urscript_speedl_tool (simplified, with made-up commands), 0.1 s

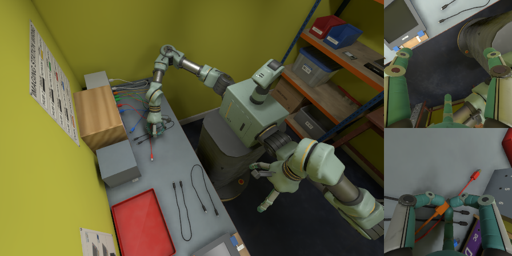R -133 878 534, 2 84 -54, -85 -27 -45, 14, tips 0 -16 132, 10 6 130, -13 10 133. L 315 588 173, 0 100 0, -50 0 87, 142, tips 0 82 147, 71 -41 147, -71 -41 147. Base. Camera 1714, 7 82 56, 100 -9 0

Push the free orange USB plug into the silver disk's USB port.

right: speedl(in_tool([0.073, -0.114, 0.024, 0.25, 0.14, -0.47]), a=5)
right: rq_move(255)
right: set_thumb([0.000, 0.000, 0.000])
right: set_index([0.000, 0.000, 0.000])
right: set_middle([0.000, 0.000, 0.000])
left: speedl(in_tool([0.000, 0.000, 0.000, 0.00, 0.00, 0.00]), a=5)
left: rq_move(0)
left: set_thumb([0.000, 0.000, 0.000])
left: set_index([0.000, 0.000, 0.000])
left: set_middle([0.000, 0.000, 0.000])
set_base([0.000, 0.000, 0.00])
